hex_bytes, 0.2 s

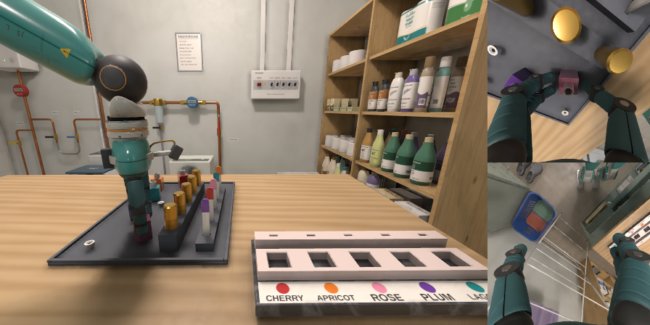R 347 -140 -130, 0 100 0, -70 0 71, 126, tips 0 -75 146, 12 74 147, -12 74 147. L -186 192 339, 0 100 1, 45 1 -89, 39, tips 0 29 146, 12 -27 147, -12 -27 147. Base. Head 45 14. Camera 236, 0 25 97, 100 0 0

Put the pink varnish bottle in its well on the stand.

80080080080080080000080080080080080080080080080080480182F800800800B0A800800800800800800800800800800800800800800
